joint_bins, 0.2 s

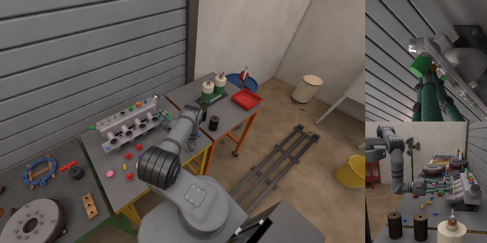R joints -17 77 96 92 -19 -120 125, 652 -199 984, 100 1 6, 6 0 -100, 15. Torso joints 886. Base. Camera 1 121 1716, 52 -40 -76, -61 -79 0

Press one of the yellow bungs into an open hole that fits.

130 126 132 123 128 128 128 0 128 128 128 128
